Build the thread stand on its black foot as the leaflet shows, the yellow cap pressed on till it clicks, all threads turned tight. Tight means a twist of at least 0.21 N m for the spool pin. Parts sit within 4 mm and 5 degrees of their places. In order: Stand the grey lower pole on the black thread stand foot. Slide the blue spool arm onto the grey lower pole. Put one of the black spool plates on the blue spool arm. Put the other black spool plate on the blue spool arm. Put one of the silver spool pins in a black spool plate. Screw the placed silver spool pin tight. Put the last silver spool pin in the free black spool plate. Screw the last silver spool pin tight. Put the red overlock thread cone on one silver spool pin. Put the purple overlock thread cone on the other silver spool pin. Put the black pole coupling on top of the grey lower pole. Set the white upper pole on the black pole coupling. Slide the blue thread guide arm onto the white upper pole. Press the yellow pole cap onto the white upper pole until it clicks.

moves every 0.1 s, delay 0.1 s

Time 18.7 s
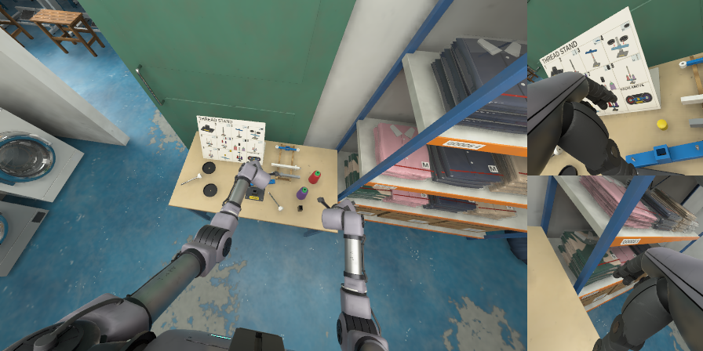C567 R586712297504599512590491542096t515488623i526605624m505606625r484606622l460602603e563658197 L491725348503600507537505407096t515512623i526395624m505394625r484394622l460398603e461645255 E509567

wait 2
Rr501490501l500498501
Rr504458494l505476507
Rr505437467l511447495
Rr503451447l512441467
Rr501480456l507465454
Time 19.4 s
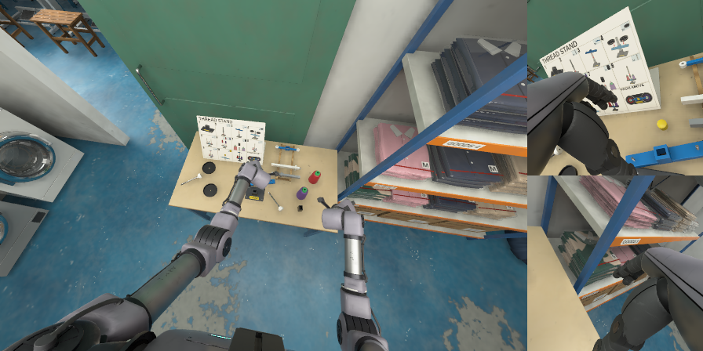C567 R586712297504599512590491542096t515488623i526605624m505606625r488559612l467572609e563658197 L491725348503600507537505407096t515512623i526395624m505394625r484394622l460398603e461645255 E509567

Rr500498479l501492468
Rr500501493l499502486
Rl500501494
L499500501
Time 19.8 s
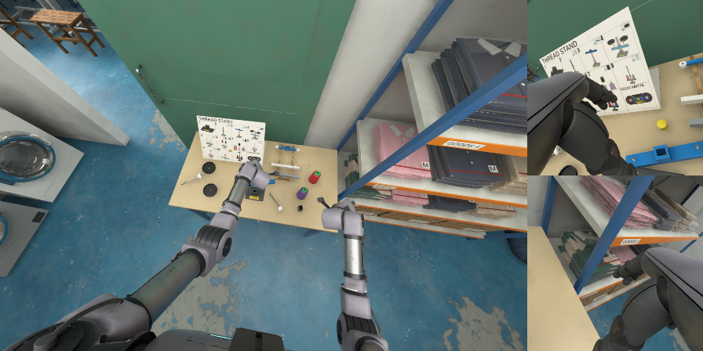C567 R586712296504599512590491542096t515488623i526605624m505606625r489540567l473538563e563658197 L491725348503600507537505407096t515512623i526395624m505394625r484394622l460398603e461645255 E509567

L497499503502499500500
L492496506506498501500
L487493509510498501500
L482491512513497501500
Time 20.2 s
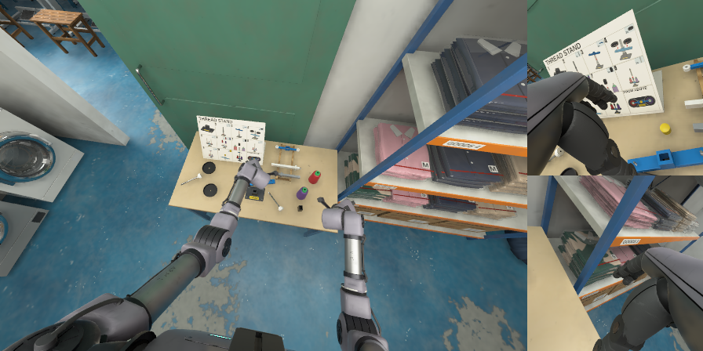C567 R586712297504599512590491542096t515488623i526605624m505606625r489540566l473538560e563658197 L489724350502599511538509408096t515512623i526395624m505394625r484394622l460398603e461646254 E509567

L478486515517497501500
L475480515521498500500
L474475513523499500500
L474470511525501500500
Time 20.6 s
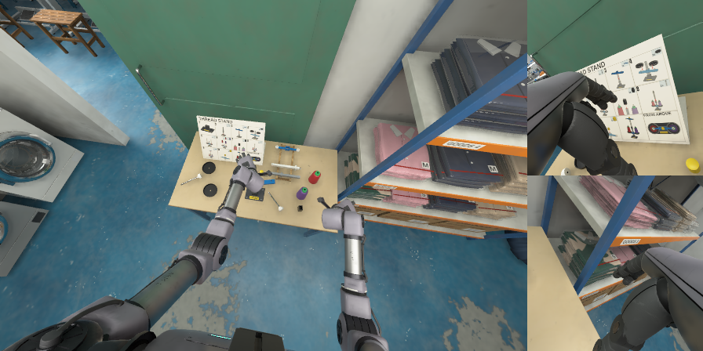C567 R586712297504599512590491542096t515488623i526605624m505606625r489540566l473538560e563658197 L480717357501594535541532415096t515512623i526395624m505394625r484394622l460398603e458650248 E509567

L476464508526504500500
L477459502526508500500
L482456496525511500500
L489455491522515501500
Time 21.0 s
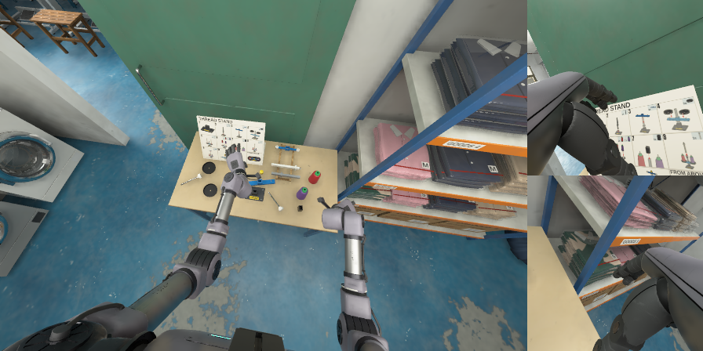C567 R586712297504599512590491542096t515488623i526605624m505606625r489540566l473538560e563658197 L469701362505574567536562430096t515512623i526395624m505394625r484394622l460398603e452655237 E509567

L497454486519518503500
L502459481514520505500e490505472
L504464475509521506500e490504472
L502470471504519507500
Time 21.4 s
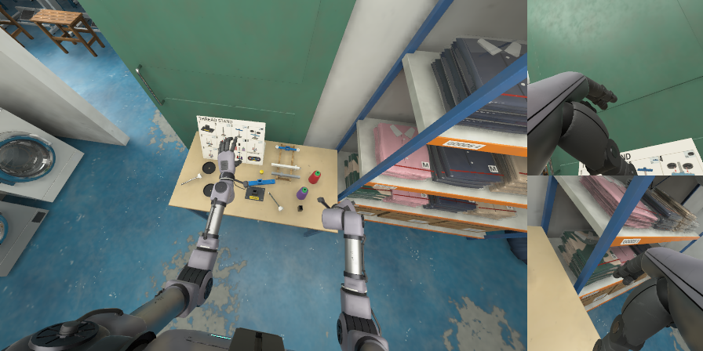C567 R586712296504599512590491542096t515488623i526605624m505606625r489540566l473538560e563658197 L468682356522554581516580443096t515512623i526395624m505394625r484394622l460398603e446658225 E509567

L499476467499518509500
L495483466494515510500
L490488465491511510500
L485491465489506511500
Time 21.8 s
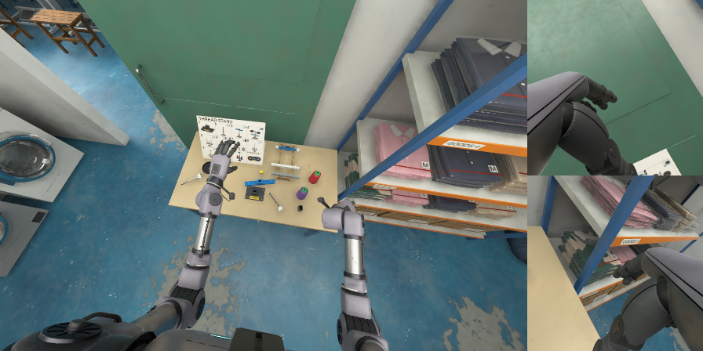C567 R586712297504599512590491542096t515488623i526605624m505606625r489540566l473538560e563658197 L468671342536559573490580440096t515512623i526395624m505394625r484394622l460398603e442659212 E509567

L480493467487502511500
L475493468487498510500
L472492470487495509500
L471491472488492508500
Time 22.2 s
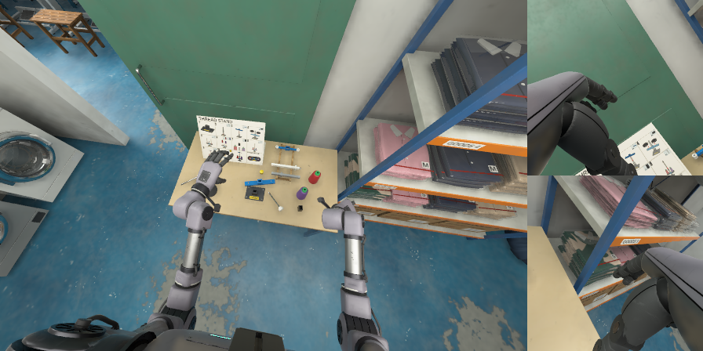C567 R586712297504599512590491542096t515488623i526605624m505606625r489540566l473538560e563658197 L459669326528576558475564427096t515512623i526395624m505394625r484394622l460398603e437658201 E509567

L471489475490490507500
L472489477491489506500
L476490480493489505500
L479490483495490505500
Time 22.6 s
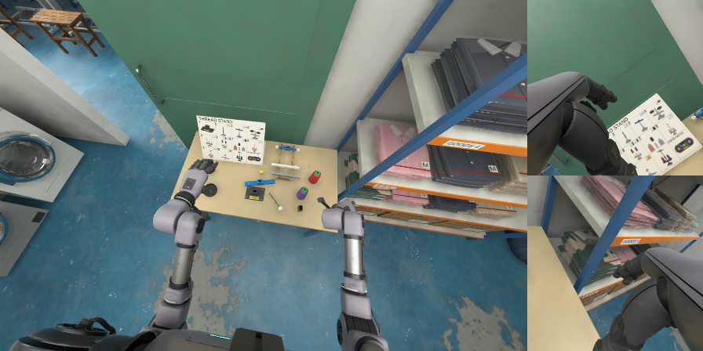C567 R585712296504599512590491542096t515488623i526605624m505606625r489540566l473538560e563658197 L446664314512587548481549415096t515512623i526395624m505394625r484394622l460398603e433656193 E509567

L484492487496492503500
L489494491498495502500
L493497495499497502500
L498499498
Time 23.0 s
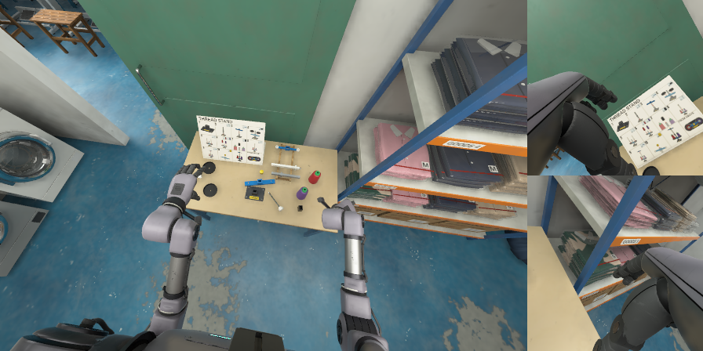C567 R585712297504599512590491542096t515488623i526605624m505606625r489540566l473538560e563658197 L438661308502590543489543411096t515512623i526395624m505394625r484394622l460398603e432655189 E509567

hold
hold
hold
hold
R503499502502501499500
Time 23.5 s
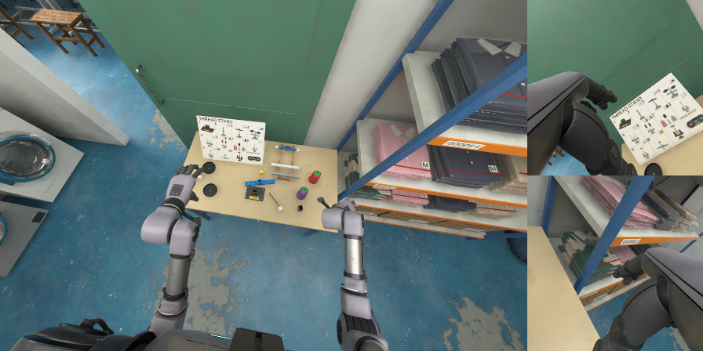C567 R586712296504599512590491542096t515488623i526605624m505606625r489540566l473538560e563658197 L437660307501590543490543410096t515512623i526395624m505394625r484394622l460398603e433655189 E509567

R507497505504502497500
R512494509507502495500
R516490513511502493500
R520487516514503492500
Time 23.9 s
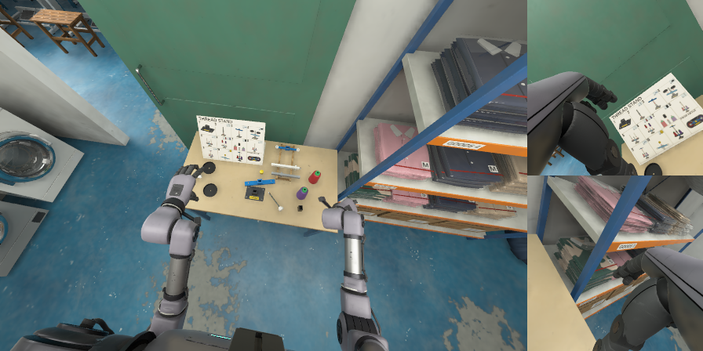C567 R588711299508598518590485540096t515488623i526605624m505606625r489540566l473538560e563658197 L437660307501590543490543410096t515512623i526395624m505394625r484394622l460398603e433655189 E509567

R521483518517503491500
R522478521520501489500
R520475523522498489500
R517471525524496489500
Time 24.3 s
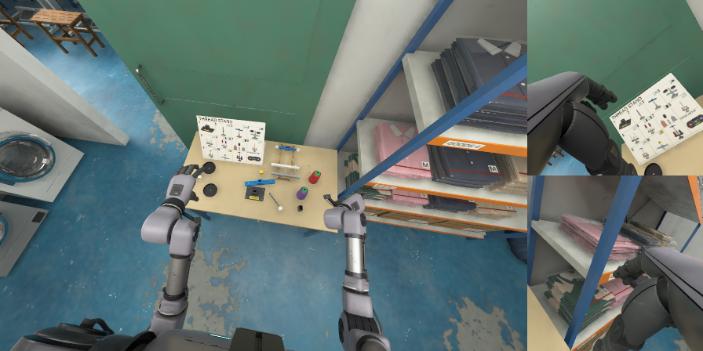C567 R598703308522588541588463530096t515488623i526605624m505606625r489540566l473538560e564658198 L437660307501590543490543410096t515512623i526395624m505394625r484394622l460398603e433655189 E509567

R513467527525492489500
R507467526524488490500
R499469524522484492500
R491471523520479494500
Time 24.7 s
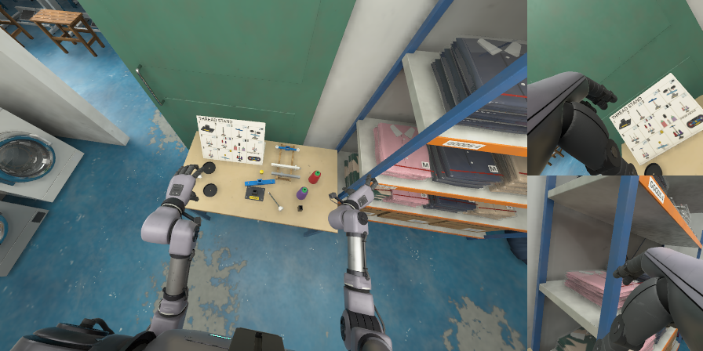C567 R604689320527564572578441523096t515488623i526605624m505606625r489540566l473538560e566657199 L437660307501590543490543410096t515512623i526395624m505394625r484394622l460398603e433655189 E509567

R483478521515476496500
R477487517509473498500
R474497512503472501500
R475508506495472503500e504499504
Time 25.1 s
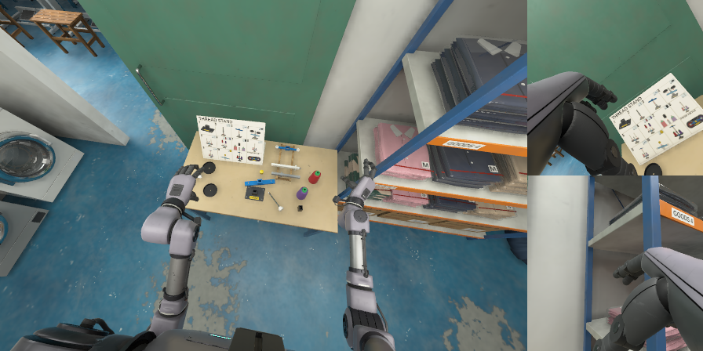C567 R596678330500544590563430534096t515488623i526605624m505606625r489540566l473538560e567657200 L437660307501590543490543410096t515512623i526395624m505394625r484394622l460398603e433655189 E509567

R477518500488474505500
R482528493481478506500
R489535486474483506500
R499539480469489506500
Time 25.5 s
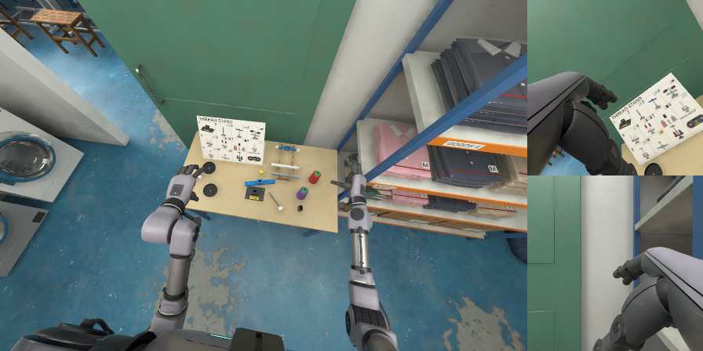C567 R585686330464557574548443567096t515488623i526605624m505606625r489540566l473538560e569656202 L437661307501590543490543410096t515512623i526395624m505394625r484394622l460398603e433655189 E509567

R509539475466497506500
R519539470464504504500
R526534466464511501500
R532528463466517498500
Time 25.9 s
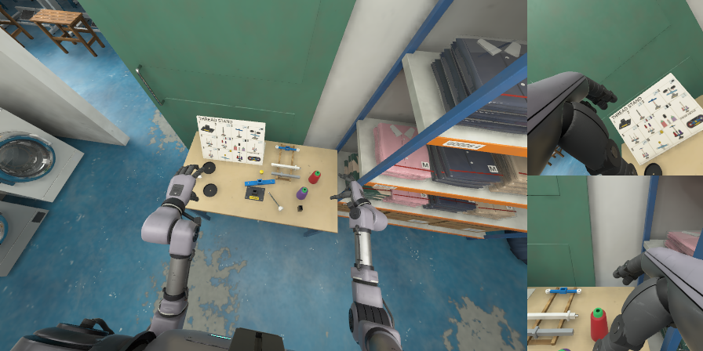C567 R587705318453581536546488588096t515488623i526605624m505606625r489540566l473538560e572656203 L437661307501590543490543410096t515512623i526395624m505394625r484394622l460398603e433655189 E509567

R537521462469521495500
R539513463472524493500
R540505463475527491500
R539499464479528488500
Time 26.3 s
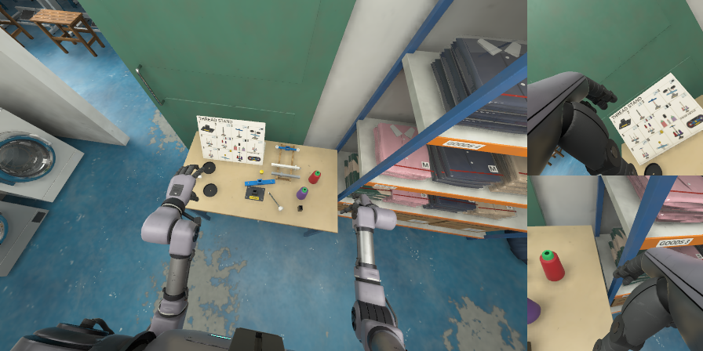C567 R603715300464593506571523567096t515488623i526605624m505606625r489540566l473538560e573655204 L437661307501590543490543410096t515512623i526395624m505394625r484394622l460398603e432655189 E509567

R535494467483526487500
R532490470486525486500
R527488475490522486500
R522487477492520487500
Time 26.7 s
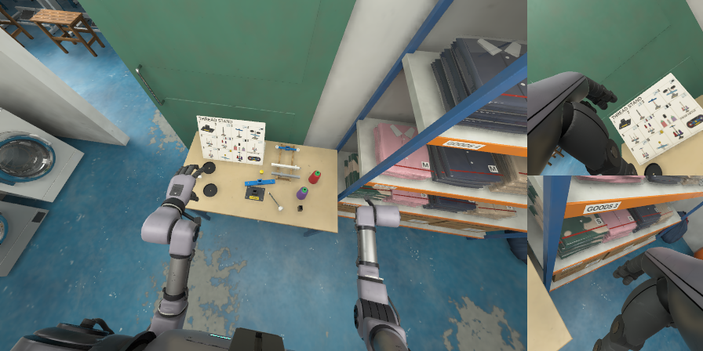C567 R620713284481598492595520525096t515488623i526605624m505606625r489540566l473538560e575654205 L437661307501590543490543410096t515512623i526395624m505394625r484394622l460398603e432655189 E509567

R517488481494517489500
R513489486496513491500
R509492491497509493500
R505495494498505495500
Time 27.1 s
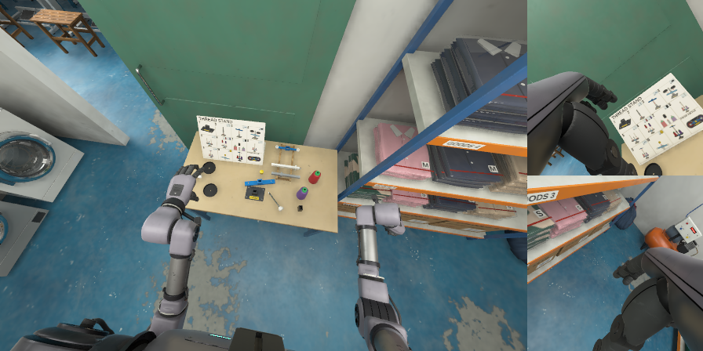C567 R629707275495599487600504498096t515488623i526605624m505606625r489540566l473538560e575654206 L437661307501590543490543410096t515512623i526395624m505394625r484394622l460398603e433655189 E509567

R502498498499502498500
hold
hold
hold
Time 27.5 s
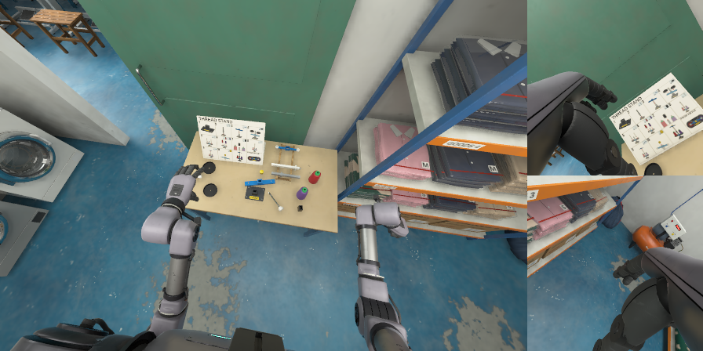C567 R631706274499599485600500492096t515488623i526605624m505606625r489540566l473538560e575654207 L437661307501590543490543410096t515512623i526395624m505394625r484394622l460398603e433655189 E509567

Rt500501500i500499500m500499500
hold
Rt500502501i500498501m500497500
Rm500498500
Rt500504501i500497501m500499500
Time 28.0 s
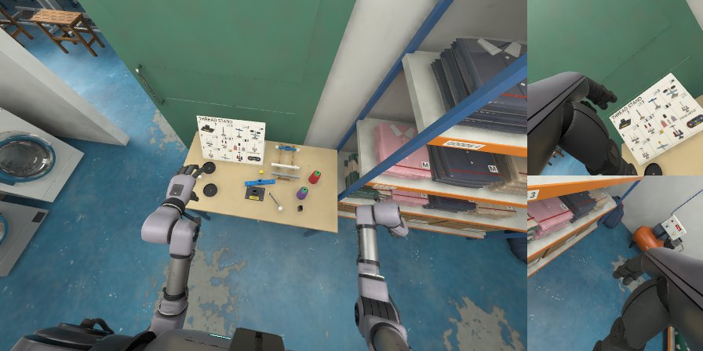C567 R631706274499599485600500493096t515489623i526604625m505605625r489540566l473538560e575654207 L437661307501590543490543410096t515512623i526395624m505394625r484394622l460398603e433655189 E509567

Ri500497500m500497500
Rt500506501i500498500
Rt500501500m500499500
Rt500502500i500497500m500498500
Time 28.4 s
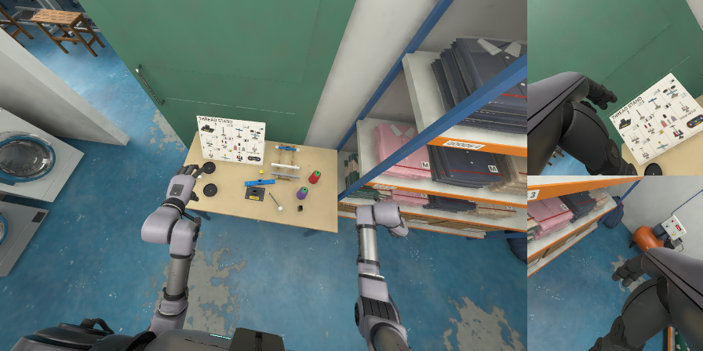C567 R631706274499599485600500493091t515495625i525600625m505601625r489540566l473538560e575654207 L437661307501590543490543410096t515512623i526395624m505394625r484394622l460398603e433655189 E509567

Rt500506501i500496501m500496500
Rt499500500i500499500m500499500
R499500500t500502500i500498500m500498500
Ri500501500m500498500
Rt500514501i500494501m500491500r500500498l500500498
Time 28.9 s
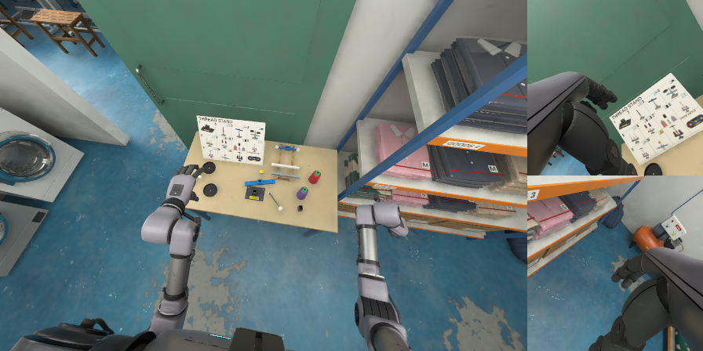C567 R631706274499599485600500493086t515497625i525597626m505599625r489540566l473538560e575654207 L437661307501590543490543410096t515512623i526395624m505394625r484394622l460398603e433655189 E509567

Rt500500499i500499500m500498500r500500501l500499500
Rt500504500i500498500m500497500r500500501l500499500
Rt500496499i500503499r500500501l500500501
Ri500499499
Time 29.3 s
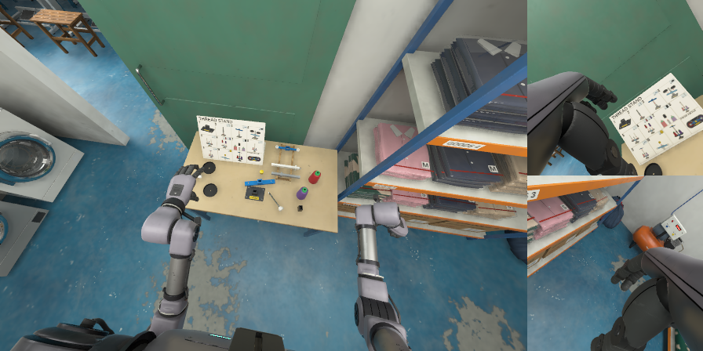C567 R631706274499599485600500493077t515503625i525595626m505594625r489540566l473537559e575654207 L437661307501590543490543410096t515512623i526395624m505394625r484394622l460398603e433655189 E509567

Rt500501500i500501500m500499500
Rt500514500i500494501m500493500r500500498l500500498
Rt500502500i500497500m500498500r500500499l500500499
Rm500499500r500500501l500500501
